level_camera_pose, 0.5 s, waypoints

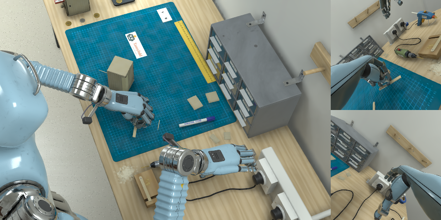R 204 1272 605, 0 100 0, 93 0 37, 108, tips 16 23 126, 25 155 127, 7 155 127, -11 156 122, -28 156 103. L -50 1426 831, 0 100 0, -100 0 -1, 0, tips 16 -82 125, 25 -91 127, 7 -94 128, -11 -90 122, -28 -93 106. Camera 1484, 2 85 53, 100 -3 0
R551818401500600500593500537108t500500500i500500500m500500500r500500500l500500500 L488857458500600500400500499000t500500500i500500500m500500500r500500500l500500500

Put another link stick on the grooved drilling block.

L493849438496600499403496477001t502490496i499506498m499506498
